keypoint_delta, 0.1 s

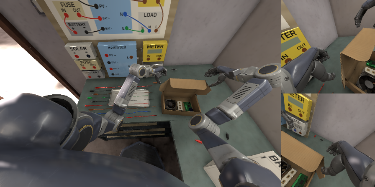R 416 423 390, -21 97 16, -1 -17 99, 58, tips 15 9 124, 21 82 125, 4 82 125, -12 83 122, -27 85 109. L 151 480 457, 45 89 3, -55 30 -78, 56, tips 15 -11 125, 21 -82 125, 4 -82 125, -12 -83 122, -27 -84 109. Base. Head 20 55. Camera 664, 0 83 56, 100 0 0

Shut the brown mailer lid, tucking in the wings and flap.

R536523492484496513471489501t500502500i500501500m500500500r500500500l501501500 L500500500502499504497502497t500500500i501500500m500500500r500500500l500500500 B500500500
